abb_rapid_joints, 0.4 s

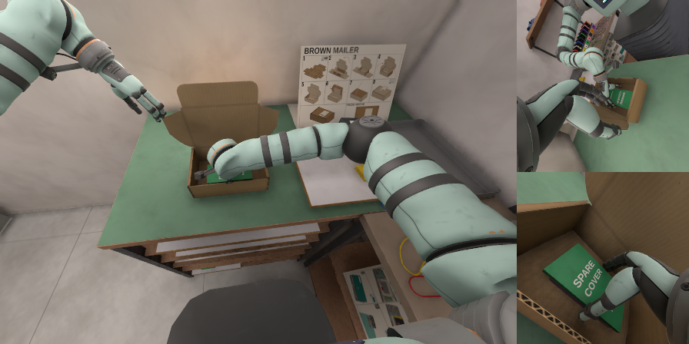R joints 88 28 -85 96 70 -94 124, 525 27 25, 2 0 -100, 100 0 2, 81, tips 12 -10 103, 18 89 104, 4 90 105. L joints 88 54 -50 63 162 -123 -45, 571 205 231, 13 -7 -99, 50 87 1, 51, tips 12 -8 105, 18 -71 105, 3 -71 105. Torso joints 210. Base. Head -8 44. Camera 161 -10 502, 59 -10 -80, -14 -99 2
T_ROB_R: MoveAbsJ [88.3,27.8,-84.5,96.2,69.7,-94.2,123.8], vmax, fine, tool0;
T_ROB_R: g_MoveTo 80.6;
T_ROB_R: Set_thumb [12.2,-10.3,103.0];
T_ROB_R: Set_index [18.0,88.7,104.4];
T_ROB_R: Set_middle [3.6,89.6,105.5];
T_ROB_L: MoveAbsJ [88.0,54.2,-50.4,62.8,162.0,-123.1,-45.3], vmax, fine, tool0;
T_ROB_L: g_MoveTo 51.1;
T_ROB_L: Set_thumb [12.3,-7.6,104.7];
T_ROB_L: Set_index [17.9,-71.3,105.2];
T_ROB_L: Set_middle [3.3,-71.3,105.3];
Set_torso [209.5];
Set_base [0.0,0.0,0.0];
Set_head [-7.9,43.9];

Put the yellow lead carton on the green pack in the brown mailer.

T_ROB_R: MoveAbsJ [93.9,34.1,-80.2,102.8,79.3,-99.2,123.4], vmax, fine, tool0;
T_ROB_R: g_MoveTo 75.5;
T_ROB_R: Set_thumb [12.7,-1.8,105.0];
T_ROB_R: Set_index [18.0,85.7,105.4];
T_ROB_R: Set_middle [3.6,85.6,105.5];
T_ROB_L: g_MoveTo 51.4;
T_ROB_L: Set_thumb [12.5,-7.8,104.7];
T_ROB_L: Set_index [17.9,-71.5,105.2];
T_ROB_L: Set_middle [3.3,-71.0,105.3];
Set_base [0.0,0.1,0.0];
Set_head [-7.8,44.0];
